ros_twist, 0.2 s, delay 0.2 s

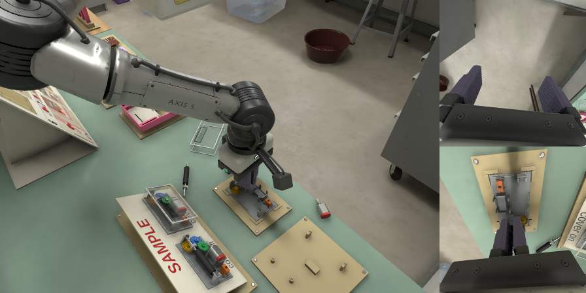R 484 -221 51, 0 0 -100, 10 -100 0, 6. L 625 384 253, 0 0 -100, 0 -100 0, 94. Camera 786 -500 571, -56 41 -72, 62 79 -3

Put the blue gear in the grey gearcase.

right_twist: {linear: {x: 0.010, y: 0.004, z: -0.011}, angular: {x: 0.00, y: 0.00, z: 0.00}}
right_gripper: {position: 0.000}
left_twist: {linear: {x: 0.000, y: 0.000, z: 0.000}, angular: {x: 0.00, y: 0.00, z: 0.00}}
left_gripper: {position: 0.094}
